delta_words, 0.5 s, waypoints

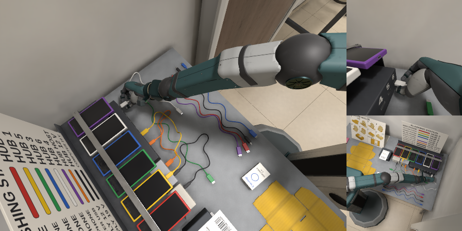R -230 677 278, -57 73 -37, -57 -3 82, 9, tips 15 30 125, 15 65 126, 7 43 73. Base. Camera 719, -5 95 31, 100 5 0

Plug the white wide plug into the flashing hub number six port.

R right 10 up 1 away 8 cw 1 close 1t500500500i500500500m500500501
